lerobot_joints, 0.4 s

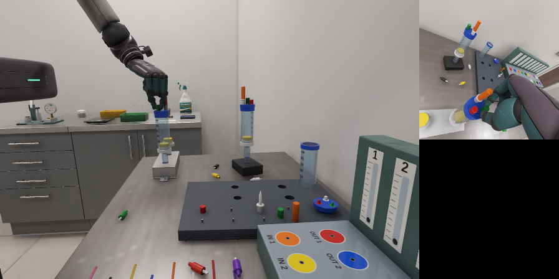R joints -90 39 -22 113 -45 40 127, 306 349 227, 6 -1 -100, 95 -29 6, 2, tips 15 34 125, 16 57 126, 6 45 66, -10 41 59, -22 41 54. Torso joints 881. Base. Camera 594 -337 290, -19 95 -23, 98 19 -3
{"j1.pos": -89.7, "j2.pos": 38.6, "j3.pos": -21.6, "j4.pos": 112.6, "j5.pos": -45.4, "j6.pos": 39.6, "j7.pos": 127.5, "grip.pos": 2, "thumb_x.pos": 15.2, "thumb_y.pos": 33.8, "thumb_z.pos": 124.7, "index_x.pos": 16.0, "index_y.pos": 56.8, "index_z.pos": 125.7, "middle_x.pos": 6.3, "middle_y.pos": 44.7, "middle_z.pos": 66.1, "ring_x.pos": -9.9, "ring_y.pos": 41.4, "ring_z.pos": 59.4, "little_x.pos": -21.8, "little_y.pos": 40.9, "little_z.pos": 53.8, "t1.pos": 881.4, "forward.pos": 0.0, "left.pos": 0.0, "turn_left.pos": 0.0}

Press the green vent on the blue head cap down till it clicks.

{"j1.pos": -93.2, "j2.pos": 40.7, "j3.pos": -21.7, "j4.pos": 110.9, "j5.pos": -45.5, "j6.pos": 43.7, "j7.pos": 130.0, "grip.pos": 0, "thumb_x.pos": 15.9, "thumb_y.pos": 40.0, "thumb_z.pos": 123.1, "index_x.pos": 16.9, "index_y.pos": 51.1, "index_z.pos": 123.8, "middle_x.pos": 6.3, "middle_y.pos": 44.6, "middle_z.pos": 65.9, "ring_x.pos": -10.0, "ring_y.pos": 40.9, "ring_z.pos": 60.0, "little_x.pos": -21.2, "little_y.pos": 40.1, "little_z.pos": 54.4, "t1.pos": 881.4, "forward.pos": 0.0, "left.pos": 0.0, "turn_left.pos": 0.0}
